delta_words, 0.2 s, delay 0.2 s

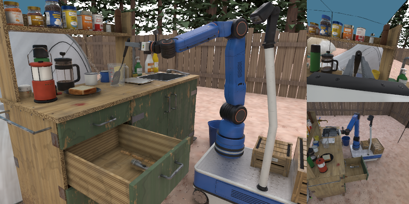R -153 -1 1319, -86 -9 51, 51 0 86, 24. Camera 600, 0 27 96, 100 -1 0

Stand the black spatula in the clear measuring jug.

R down 1 tipaway 0 open 39
